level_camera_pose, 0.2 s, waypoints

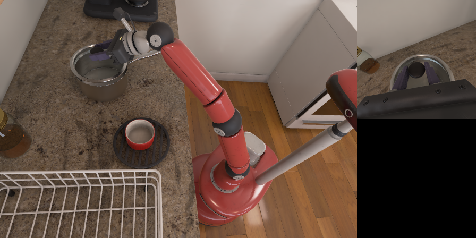R -188 492 543, -87 48 14, 16 0 99, 40. Camera 1556, 12 83 54, 99 -15 0
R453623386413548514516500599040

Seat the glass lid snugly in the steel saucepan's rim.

R453623386413548513516500599031
